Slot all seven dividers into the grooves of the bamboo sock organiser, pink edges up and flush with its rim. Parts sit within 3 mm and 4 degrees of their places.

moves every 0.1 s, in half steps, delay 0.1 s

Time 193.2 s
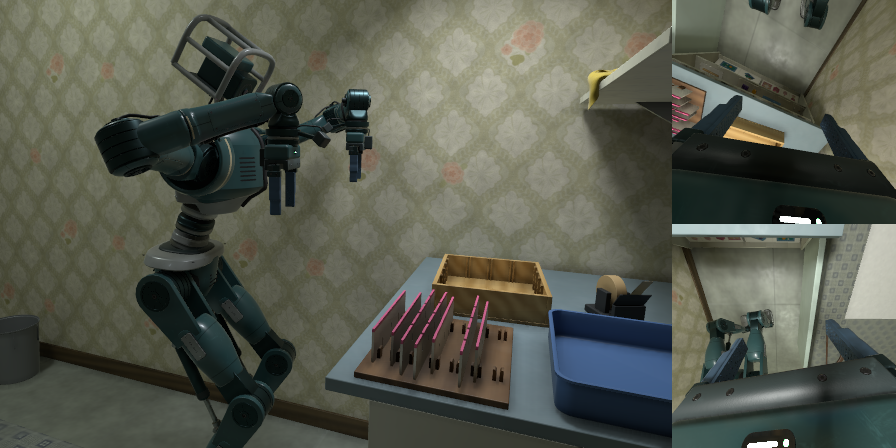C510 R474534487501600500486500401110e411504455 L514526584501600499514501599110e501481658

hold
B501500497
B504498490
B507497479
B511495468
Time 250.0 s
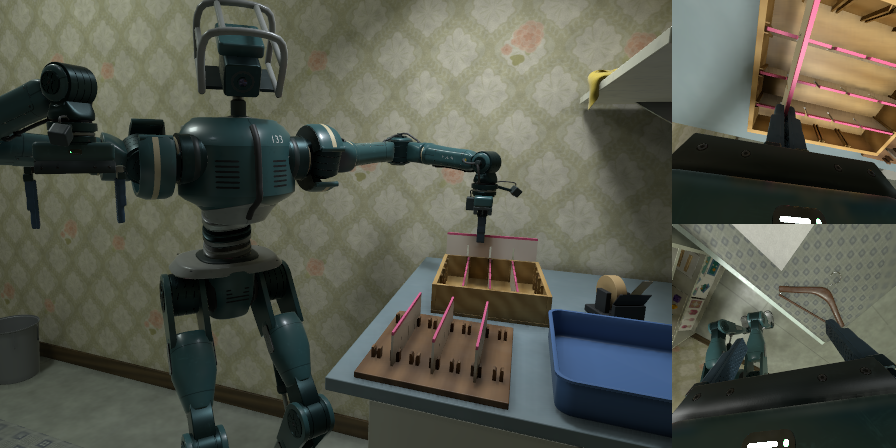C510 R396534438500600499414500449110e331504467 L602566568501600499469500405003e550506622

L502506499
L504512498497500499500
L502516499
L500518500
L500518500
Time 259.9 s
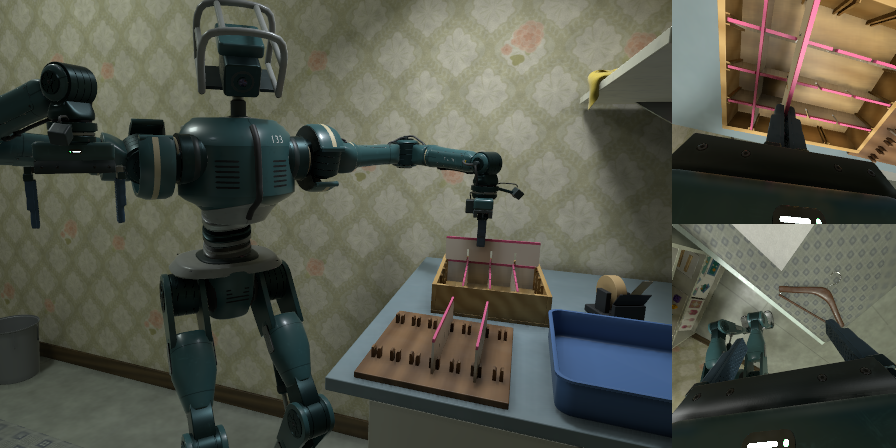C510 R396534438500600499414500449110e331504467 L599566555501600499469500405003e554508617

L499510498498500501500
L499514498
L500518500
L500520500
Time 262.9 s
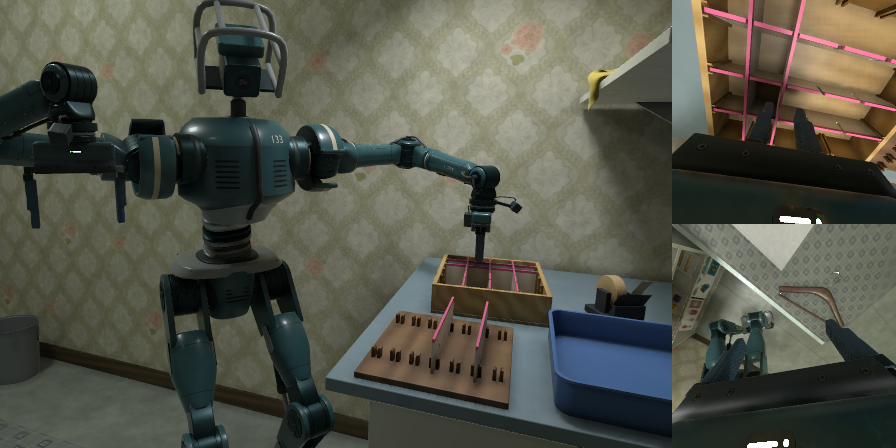C510 R396534438500600499414500449110e331504467 L598573553501600498466499406030e555507616

L455478408500548500500
L455494406500552500500
L454500405501554502500
L453500403501556502500
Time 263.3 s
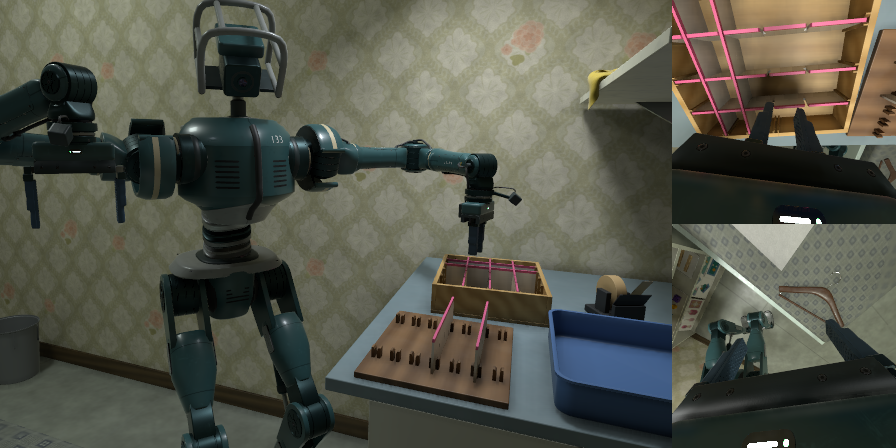C510 R396534438500600499414500449110e331504467 L588567535501600498437499422030e561511606

L453500403498556501500e529516422
L453500403498554501500e524508420
L454500405500554500500e520512411
L453500403500554500500
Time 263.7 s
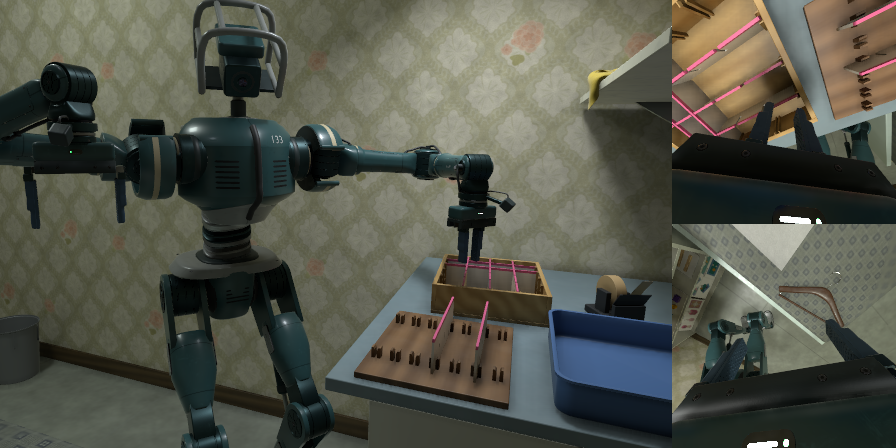C510 R396534438500600499414500449110e331504467 L578567514500600498411499454030e567515589

L453500403498554501500
L454500405499554503500
L453500403501556502500
L454500405500554500500
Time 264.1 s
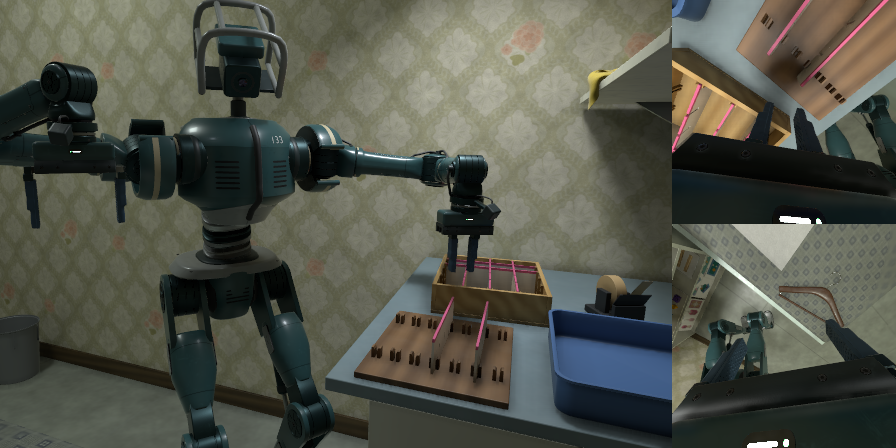C510 R396534438500600499414500449110e331504467 L568567493499600499400499494030e569518569

L457500412498550501500
L462500423498542501500
L468500437498528501500
L478500455499516498500
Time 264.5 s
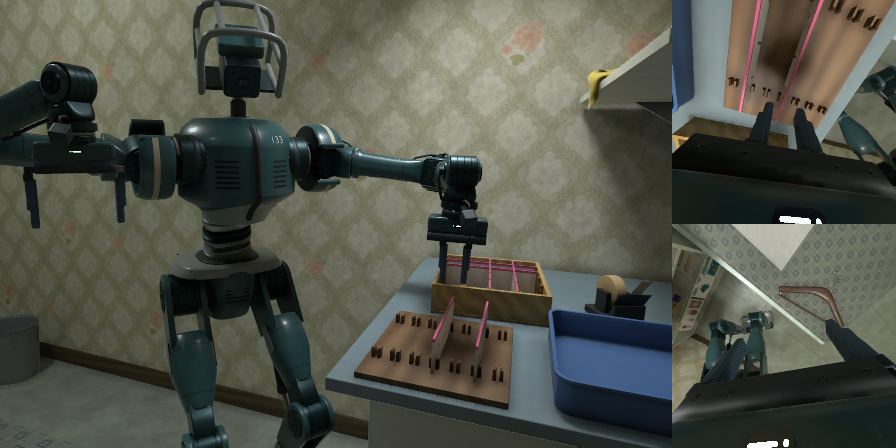C510 R396534438500600499414500449110e331504467 L559567476498600500404498528030e566519549

L488500477
hold
hold
hold
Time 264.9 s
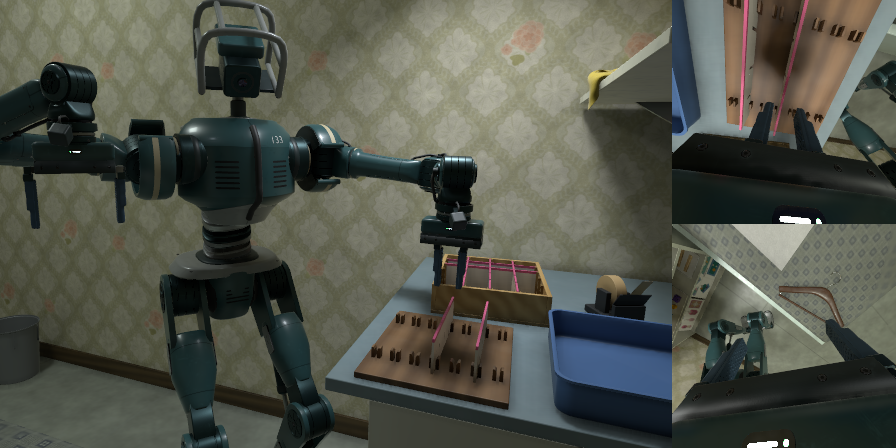C510 R396534438500600499414500449110e331504467 L555567468499600500407499538030e564519542

L502524499
L502548499
L501564502
L500564500497498499500
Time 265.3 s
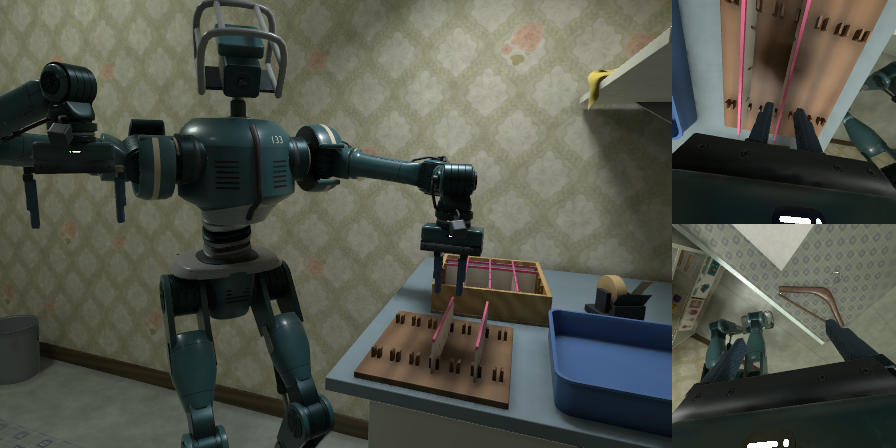C510 R396534438500600499414500449110e331504467 L555572468499600500407499538030e563521543

L500556500
L501542502500500500500
L500522500
hold
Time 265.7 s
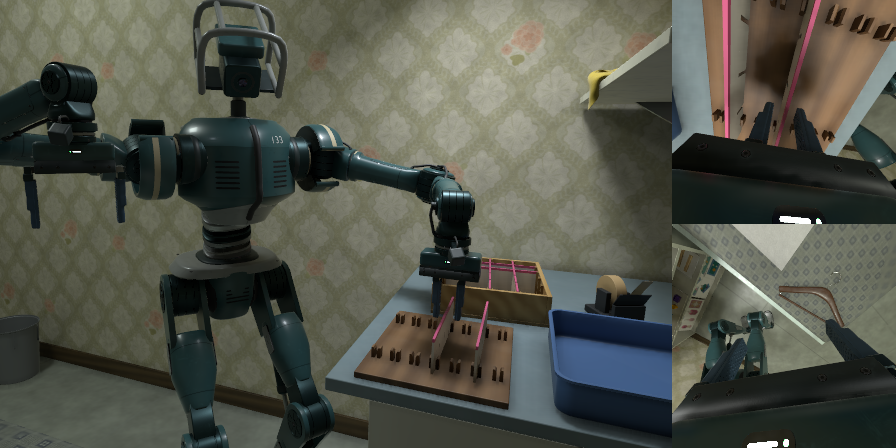C510 R396534438500600499414500449110e331504467 L555584468499600499407500537030e563526543

hold
hold
L500500500500500500470
hold
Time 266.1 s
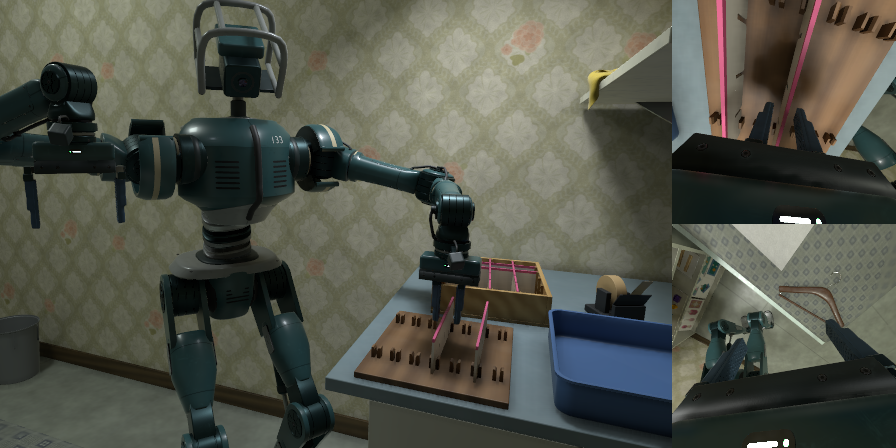C510 R396534438500600499414500449110e331504467 L555584468499600499407499537029e563527543

hold
hold
hold
hold
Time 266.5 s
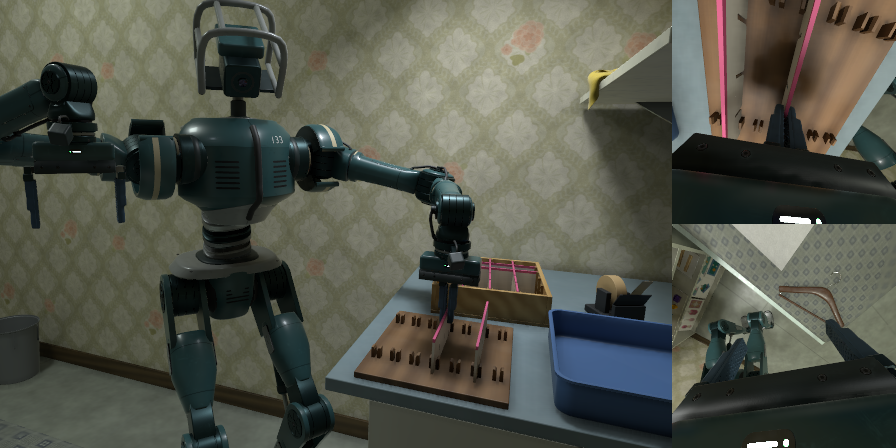C510 R396534438500600499414500449110e331504467 L555584468499600499407499537003e563527543

L500492500
L500478500
L500458500
L500438500
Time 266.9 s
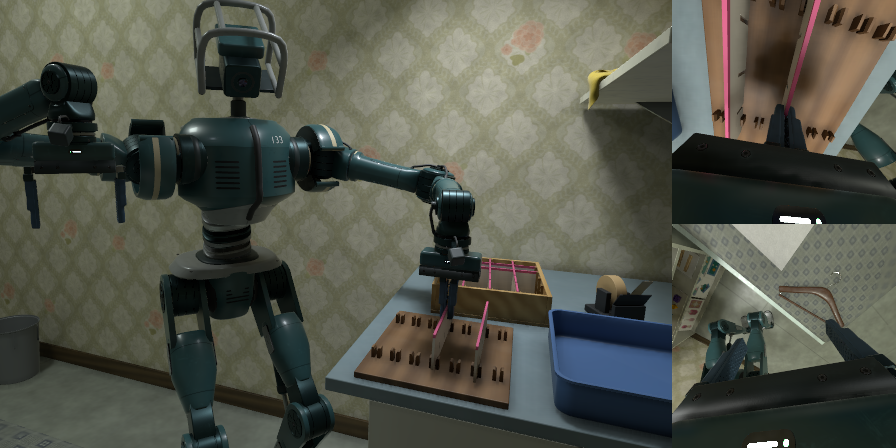C510 R396534438500600499414500449110e331504467 L555581468499600499407499537003e563526543

L502424505
L509414516500498500500
L521426539500486500500
L536454567500466500500e522474565
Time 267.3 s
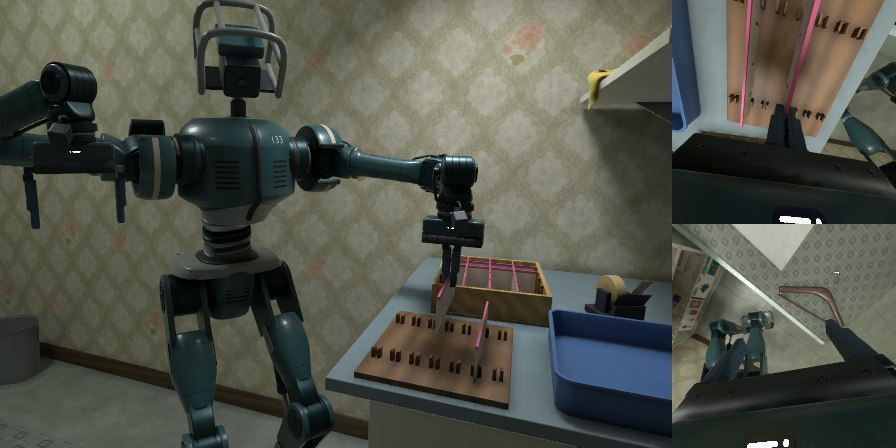C510 R396534438500600499414500449110e331504467 L557564470499600498407500536003e564520545

L544478586500452500500
L546492591500442500500
L547500593502438499500
L546500591502438499500
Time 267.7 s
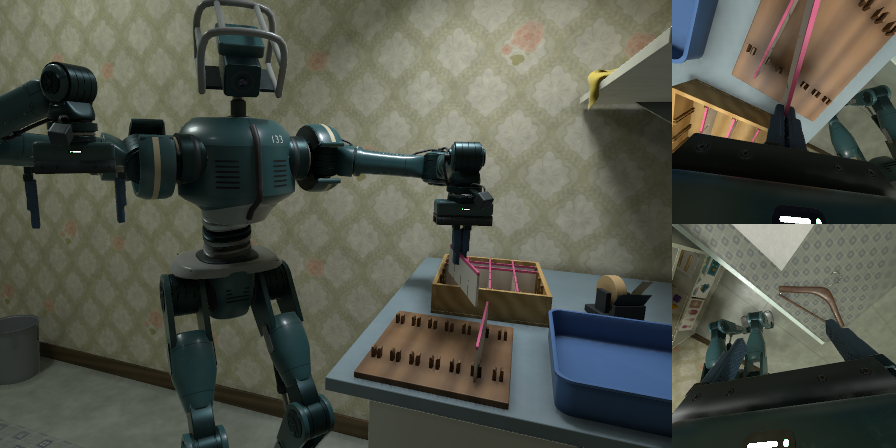C510 R396534438500600499414500449110e331504467 L566560488500600498400500499003e569516562

L547500593500436500500
L547500593500436500500
L546502591502438499500
L546506591502438499500
